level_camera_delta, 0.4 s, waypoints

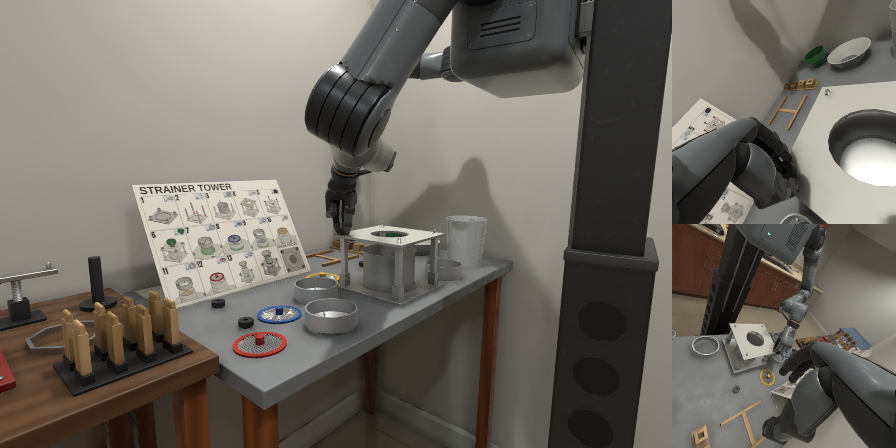R 70 -93 1298, 0 100 0, -15 0 -99, 63, tips 17 7 124, 27 86 125, 6 86 125, -13 40 67. L 20 156 953, -1 100 -3, 26 -3 -97, 21, tips 18 -27 123, 25 -65 124, 6 -65 124, -13 -40 63. Base. Camera 312, 0 15 99, 100 0 0

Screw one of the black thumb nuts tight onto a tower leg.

R500501501500499500501t500499500i500500500m500500500r500500500 L496501498499591498486t501483495i499509498m500507497r500499496 B500500500
